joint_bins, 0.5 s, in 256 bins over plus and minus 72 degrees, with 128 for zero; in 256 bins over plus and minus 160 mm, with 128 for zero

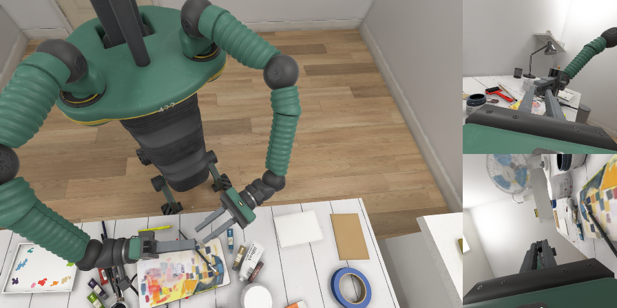R joints 36 77 22 84 76 73 113, 599 -113 911, 41 91 0, 0 0 -100, 14. L joints 21 85 36 73 64 62 33, 590 -72 911, 13 -99 0, -99 -13 0, 26. Torso joints 636. Base. Camera 697 -71 1590, -37 25 -89, 50 87 3

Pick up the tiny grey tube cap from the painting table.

128 128 128 128 128 128 128 25 126 129 130 127 130 125 127 53 128 128 128 128
